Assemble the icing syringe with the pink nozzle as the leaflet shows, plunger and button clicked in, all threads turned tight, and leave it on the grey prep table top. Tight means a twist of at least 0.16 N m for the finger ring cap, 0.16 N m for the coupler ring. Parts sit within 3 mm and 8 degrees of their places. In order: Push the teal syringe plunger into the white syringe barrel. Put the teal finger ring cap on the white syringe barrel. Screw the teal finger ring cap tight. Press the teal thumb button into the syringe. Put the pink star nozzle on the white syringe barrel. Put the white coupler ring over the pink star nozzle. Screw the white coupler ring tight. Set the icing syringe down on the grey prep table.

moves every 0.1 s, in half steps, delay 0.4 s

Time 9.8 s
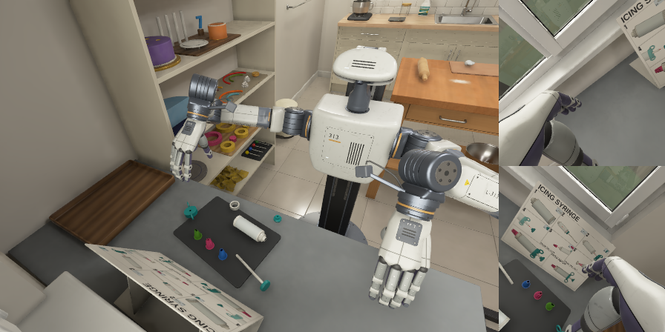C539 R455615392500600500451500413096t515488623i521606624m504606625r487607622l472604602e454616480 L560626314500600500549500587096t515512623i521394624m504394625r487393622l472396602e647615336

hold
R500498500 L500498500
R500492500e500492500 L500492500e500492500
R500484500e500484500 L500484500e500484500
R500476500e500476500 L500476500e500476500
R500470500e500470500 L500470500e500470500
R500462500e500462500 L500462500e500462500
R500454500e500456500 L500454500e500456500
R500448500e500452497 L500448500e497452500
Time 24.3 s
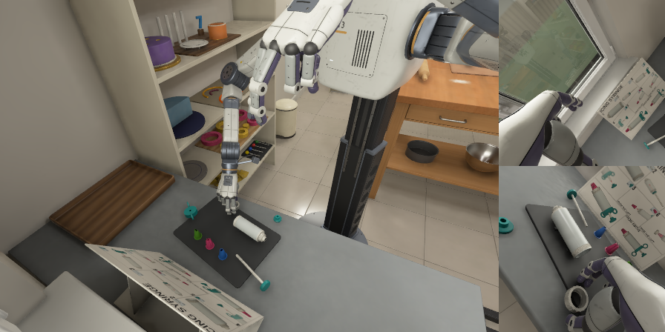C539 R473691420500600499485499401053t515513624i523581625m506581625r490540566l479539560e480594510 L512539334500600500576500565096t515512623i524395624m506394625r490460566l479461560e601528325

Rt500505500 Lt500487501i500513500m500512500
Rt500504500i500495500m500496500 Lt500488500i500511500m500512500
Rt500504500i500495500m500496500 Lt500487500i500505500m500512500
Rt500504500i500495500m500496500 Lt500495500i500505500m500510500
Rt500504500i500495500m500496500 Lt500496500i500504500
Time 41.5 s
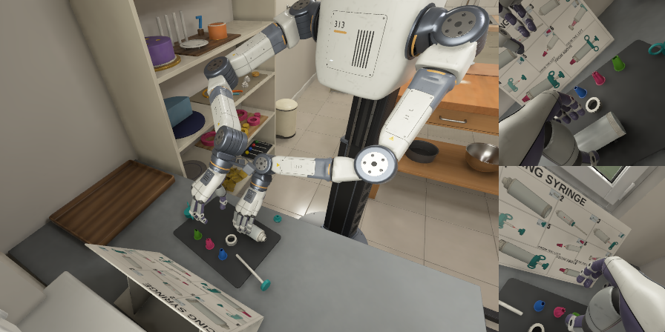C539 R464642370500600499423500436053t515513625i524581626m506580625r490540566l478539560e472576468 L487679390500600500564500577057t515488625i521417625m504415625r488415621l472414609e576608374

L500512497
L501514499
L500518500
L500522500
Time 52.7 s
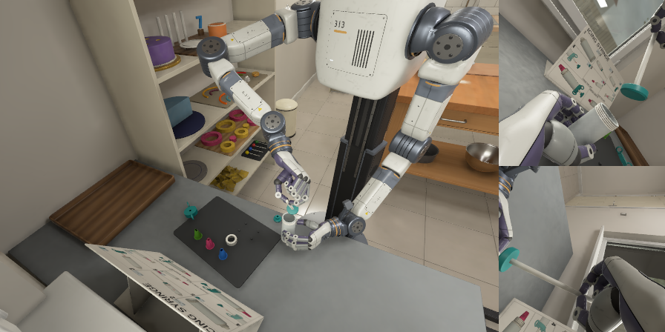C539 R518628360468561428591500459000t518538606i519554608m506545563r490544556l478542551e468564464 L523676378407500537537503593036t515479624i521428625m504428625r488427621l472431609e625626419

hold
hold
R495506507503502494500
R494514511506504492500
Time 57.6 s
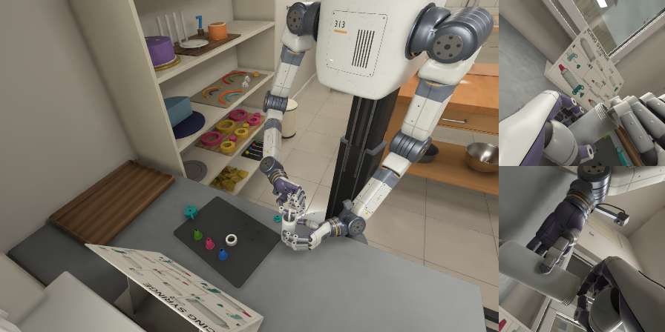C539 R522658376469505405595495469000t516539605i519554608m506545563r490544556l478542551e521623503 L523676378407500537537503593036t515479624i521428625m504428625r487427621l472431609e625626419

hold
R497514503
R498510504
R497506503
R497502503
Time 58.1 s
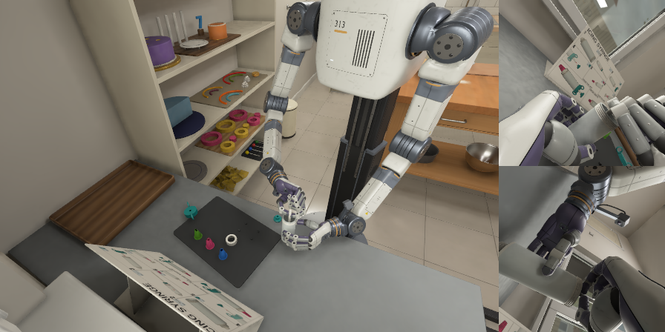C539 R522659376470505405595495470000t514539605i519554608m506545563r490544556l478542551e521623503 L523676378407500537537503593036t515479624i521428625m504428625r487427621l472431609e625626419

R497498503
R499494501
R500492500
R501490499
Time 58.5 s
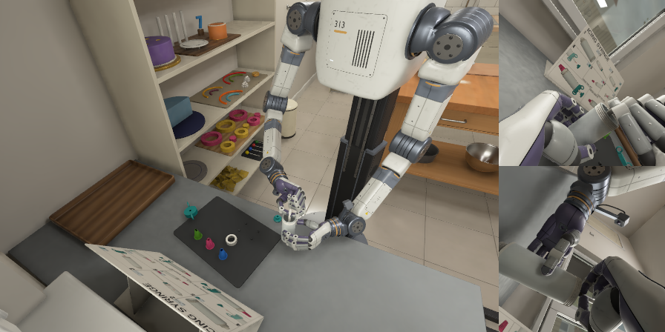C539 R522659376470506405595495469000t515539605i519554608m506545563r490544556l478542551e521623504 L523676378407500537537503593036t515479624i521428625m504428625r487427621l472431609e625626419

R500490500
hold
hold
hold
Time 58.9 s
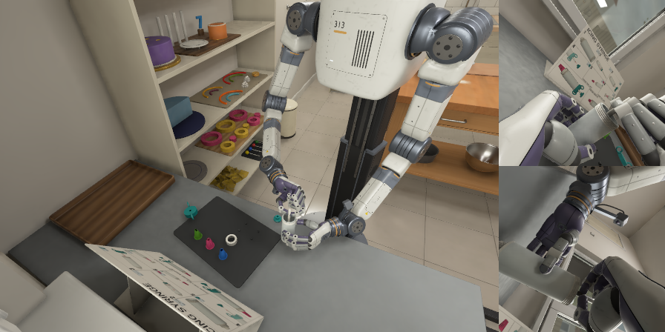C539 R522658376470507405595495469000t517539605i519554608m506545563r490544556l478542551e520623504 L522676378407500537537503593036t515479624i521428625m504428625r487427621l472431609e625626419

R501496499
Rt501509495i502491495
Rt499500500i500499500 Ll499502500
Rt500498500i499502500
Rt500496500i498504499
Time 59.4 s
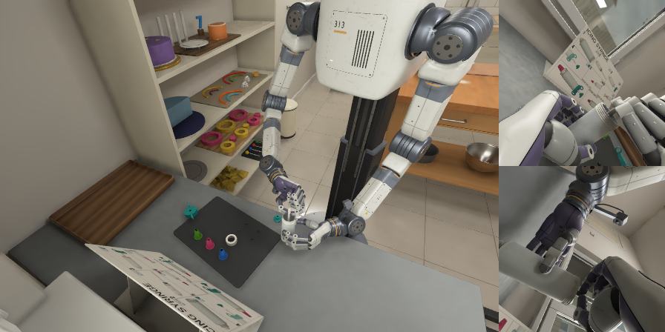C539 R522657376470506405595496469000t517539605i519554608m506545563r490544556l478542551e520623505 L522676378407500537537503593036t516480624i521428625m504428625r487428621l472431609e625626419

Rt500489500i498512499m500499503r500499502l500499501
Rt499482500i498518499m500499506r500496504l500500503
Rt500489501i498513500r500499505l500499504
Rm500500506r500497505l501497504
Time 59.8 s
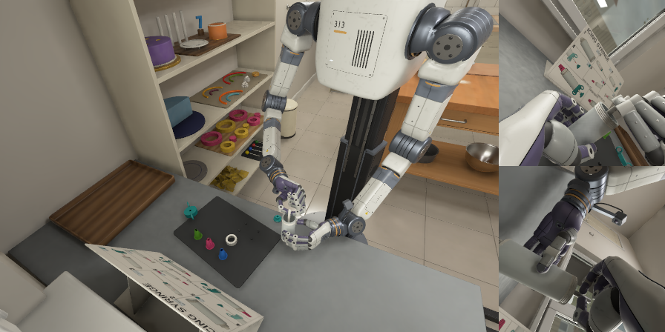C539 R522656376470506405595495469000t517536606i519556608m506545563r490544556l478542551e520623505 L523676378407500537537503593036t516479624i521428625m504428625r487428621l472432609e625626419

Rm500500506r500500506l501498505
hold
Lt498469490r500505499
Rr500500502l500500502
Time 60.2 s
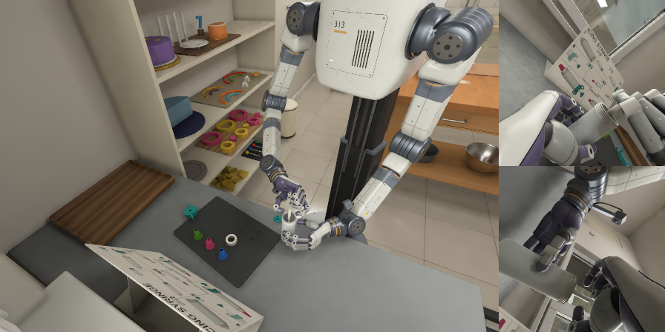C539 R522657376470506405595495469021t517522606i517572607m506544569r490541561l478540555e520623505 L523676378407500537537503593036t516479624i521428625m504428625r487428621l471431609e625626419

R501494507
R506480519
R510468529
R513462534
R510462534
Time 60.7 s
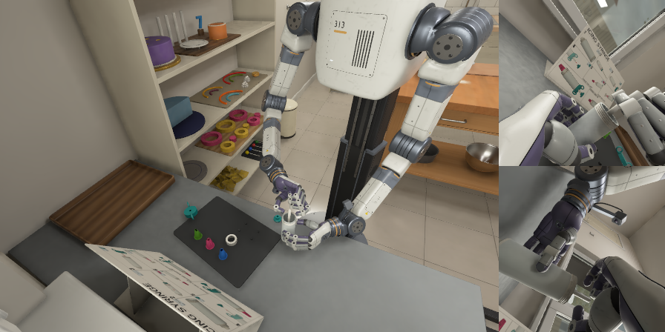C539 R522657376470506405595495469020t517523607i517572607m506544574r490541565l479539559e520623505 L523676378407500537537503593036t516479624i521428625m504428625r487428621l471431609e625626419

R511464533
R509472524 Lt497469490l501501500
R505484514
hold
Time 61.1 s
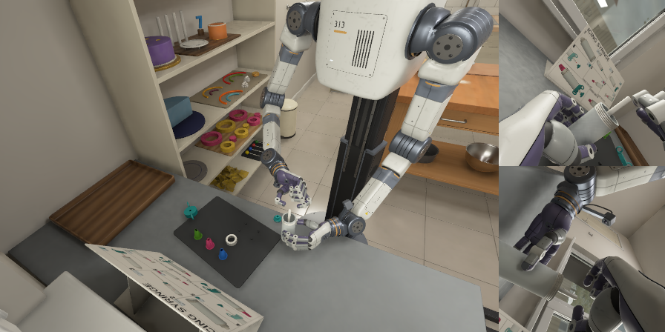C539 R524651381469506405595495469020t517523607i517572607m506544574r490540566l478539560e518621511 L523676378407500537537503593036t516479624i521428625m504428625r487428621l471432609e625626419

hold
hold
hold
Ri500500501
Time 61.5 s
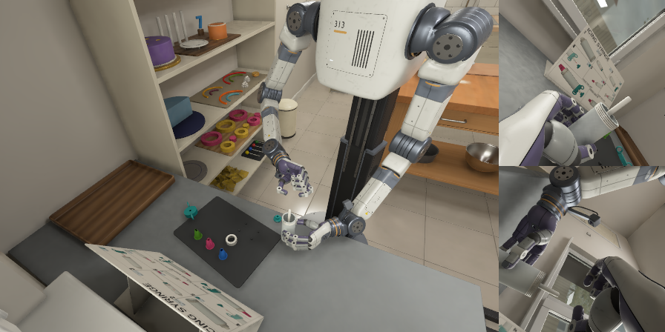C539 R525646386470506405595495469020t517523607i517572607m506544574r490540566l478539560e516618517 L523676378407500537537503593036t515479624i521428625m504428625r487428622l472431609e625626419

Rt500498504i500503507m500500505
Rt501489513i501514515m499502521
Rt500477517i504526516m498522542
Rt499470512i506528509m499555545
Rt499476504i505516503m501554530
Rt498487500i504505501m502542510
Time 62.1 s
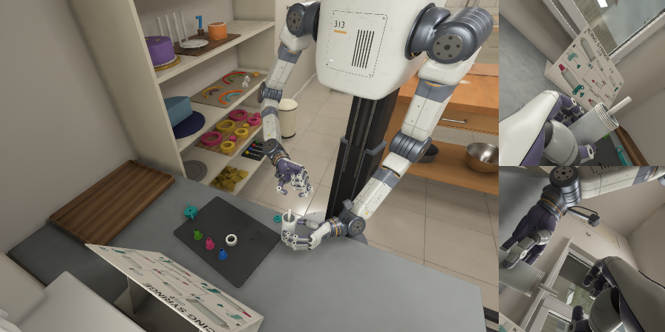C539 R525646386470506405595495469025t517520611i516577615m506543580r490540566l478539560e516618517 L523676378407500537537503593036t515479624i521428625m504428625r487428622l472431609e625626419

Rt499495499i502503500m501519500
hold
hold
hold
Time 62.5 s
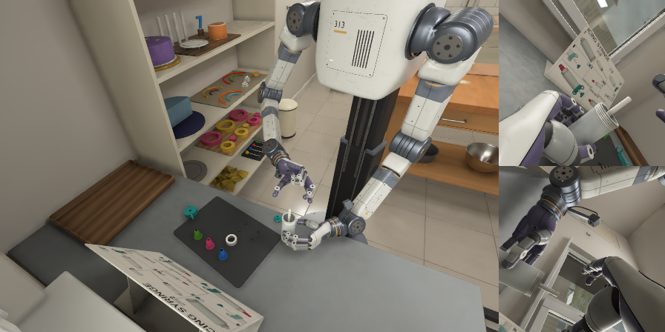C539 R525646386470506405595495469096t516490623i522604625m506598626r490540566l478539560e516618517 L523676378407500537537503593036t515479624i521428625m504428625r487428622l472431609e625626419

hold
hold
hold
Lt497469491r501506498l500502500
hold
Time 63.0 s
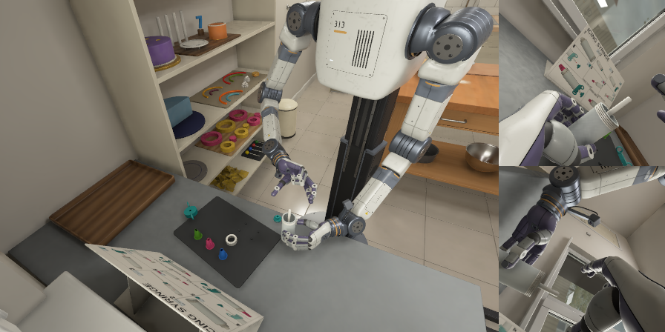C539 R525646386470506405595495469096t515488623i524606624m506606625r490540566l478539560e516618517 L523676378407500537537503593036t515479624i521428625m504428625r487428622l472431609e625626419

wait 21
R473506512513514493500t500516501i500485501m500488500
R444512522526528487500t500517501
R425512534535536482500i500487500m500488500 Lt498468490i500516496r500504499
R422512537535536476500
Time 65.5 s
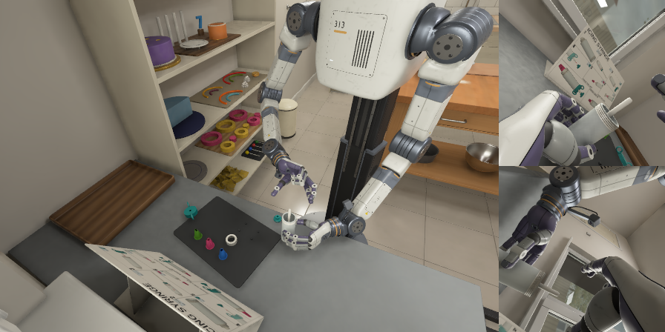C539 R525646386470506405595495469096t515488623i524606624m506606625r490540566l478539560e516618517 L523676378407500537537503593036t515480624i521429625m504429625r488428621l472432609e625626419

R421512541534534472500i500497500m500495500
R418512541532534470500t500502500m500499500
R415510541531534469500t499500500i500499500m500496500
R411510542528534466500
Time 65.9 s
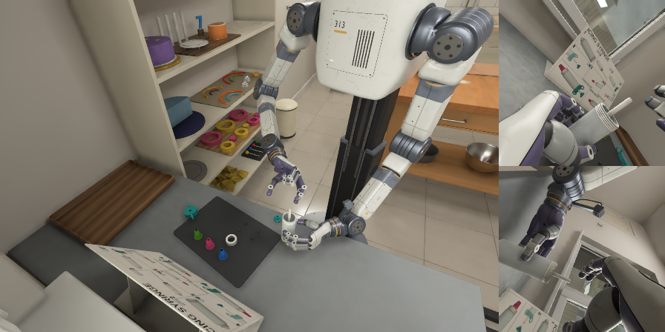C539 R516648390457522413589494455074t516504624i524591625m506595625r490540566l478539560e510614521 L523676378407500537537503593036t515480624i521429625m504429625r487428621l472432609e625626419

R406510543526534463500t500499500
R402510541524536461500
R399510538521538461500
R397510536520540460500
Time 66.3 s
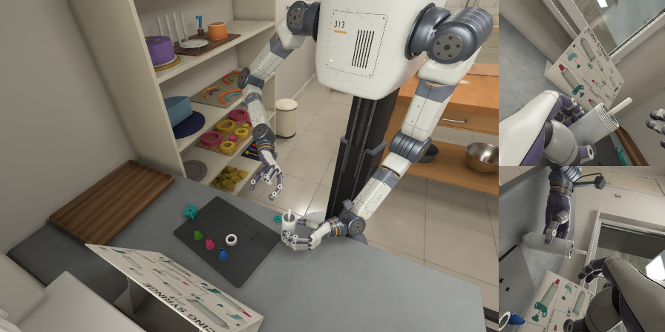C539 R497652400445553435572490431068t515506624i523588625m506590625r490540566l478539560e491600524 L523676378407500537537503593036t515480624i521429625m504429625r487428621l472431609e625626419

R394512533517542460500
R390514528516544461500
R390516523514546462500
R389518515513548461500
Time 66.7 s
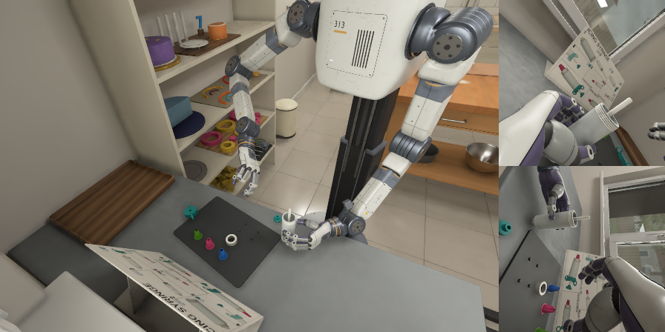C539 R480654408448573456552486416068t515505624i523588625m506588625r490540566l478539560e483590525 L523676378407500537537503593036t515480624i521429625m504429625r487428621l472431609e625626419

R388522511510552458500
R389526507509556456500
R397532503506560456500
R405540498503562456500
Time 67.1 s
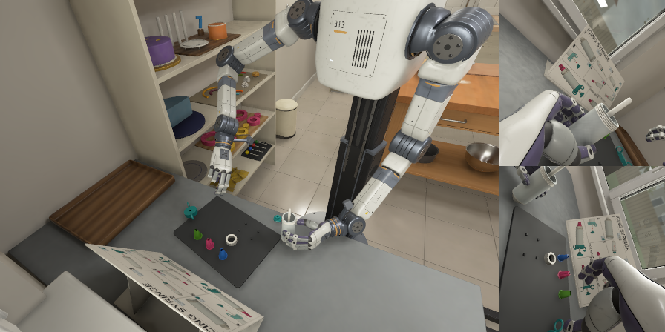C539 R459658415461589479521486403068t515505624i523588625m506588625r490540566l478539560e475581521 L523676378407500537537503593036t515480624i521429625m504429625r487428621l472431609e625626419

R425548496495560456500
R442556496490556457500
R465566500489544467500
R480568499491530478500
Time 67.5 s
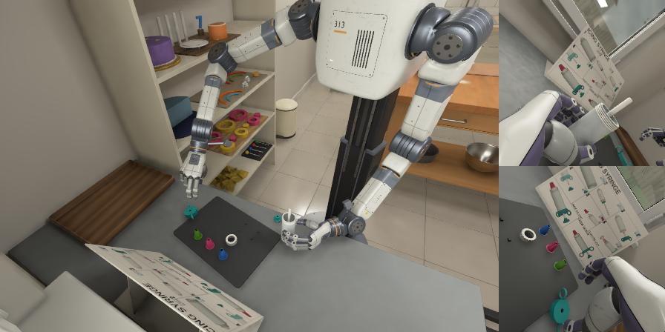C539 R438663417484599495480492402068t515505624i523588625m506588625r490540566l478539560e469575511 L523676378407500537537503593036t515480624i521429625m504429625r487428621l472431609e625626419

R494548500495516491500 Lt499468490
hold
hold
R500500500
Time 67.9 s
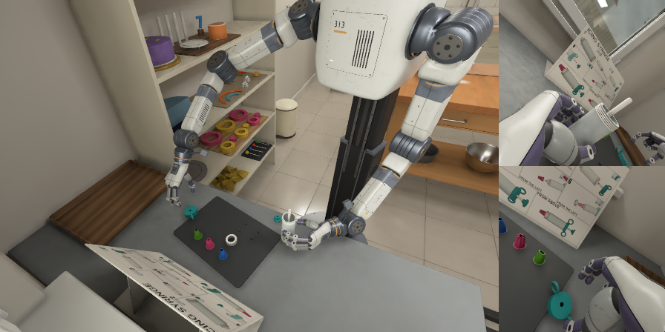C539 R427674416511599492444499417068t515505624i523588625m506588625r490540566l478539560e470582499 L523676378407500537537503593036t515480624i521429625m504429625r487428621l472431609e625626419

R500502500500500500500
hold
hold
R503522497
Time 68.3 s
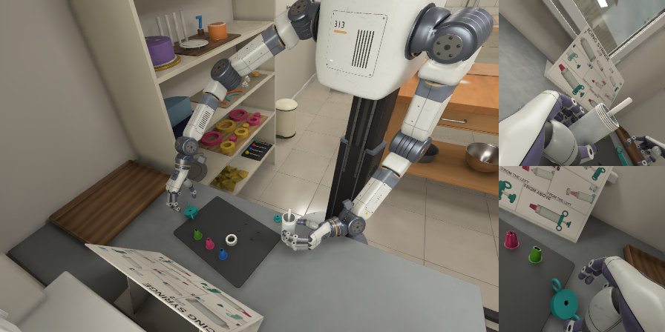C539 R426680416514598489438500421068t515505624i523588625m506588625r490540566l478539560e473586496 L523676378407500537537503593036t515480624i521429625m504429625r487428621l472431609e625626419

R509544495
R512552495501498501500
R506542495500500503500
R503534494
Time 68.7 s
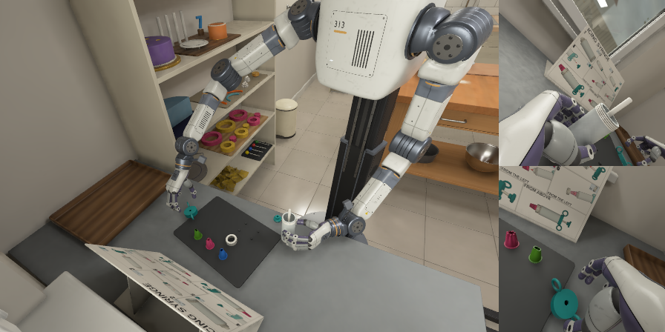C539 R426680416514598489438500421068t515505624i523588625m506588625r490540566l478539560e473587496 L523676378407500537537503593036t515480624i521429625m504429625r487428621l472431609e625626419

R503530497
R501520499
hold
hold
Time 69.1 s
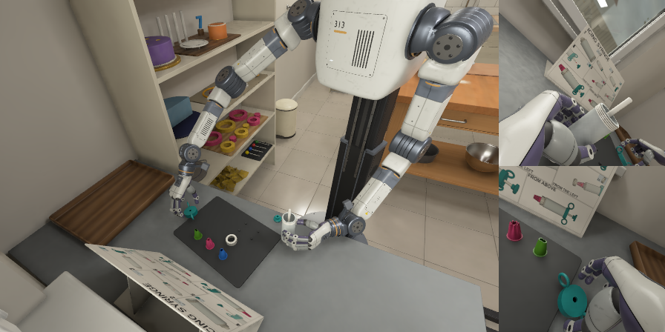C539 R428689415513598489439499421068t515505624i523588625m506588625r490540566l478539560e478594490 L523676378407500537537503593036t515480624i521429625m504429625r487428621l472431609e625626419

hold
Rt500506500i500494500m500495500
hold
Rt500506500i500494500m500495500
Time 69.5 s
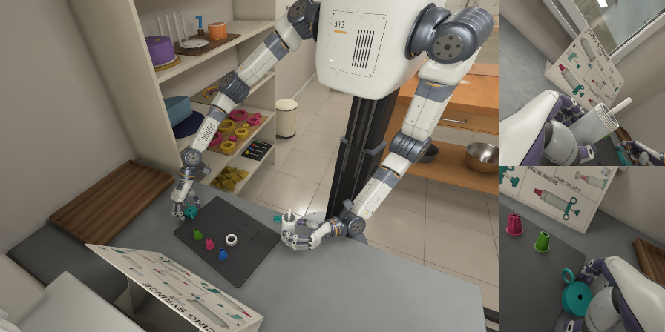C539 R428692415513598489439499421068t515505624i523588625m506588625r490540566l478539560e480596488 L523676378407500537537503593036t515480624i521429625m504429625r487428621l472431609e625626419

Rt500505500i500495500m500495500
Rt500505500i500495500m500495500
Ri500495500m500495500
Rt500504500i500495500m501495500
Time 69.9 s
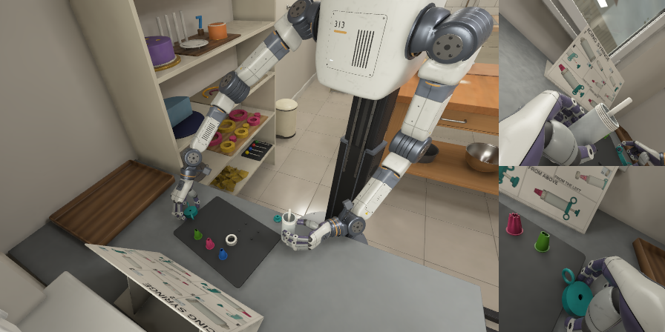C539 R428692415513598489439499421058t515511624i523583625m506584625r490540566l478539560e480596488 L523676378407500537537503593036t515480624i521429625m504429625r487428621l472431609e625626419

Rt500499500i500501500m501495500
Ri500501500m500495500
Rt500508500i500497500m500497499r500500499l501500499
Rt501518498i499492499m499495498r500500497l501500497
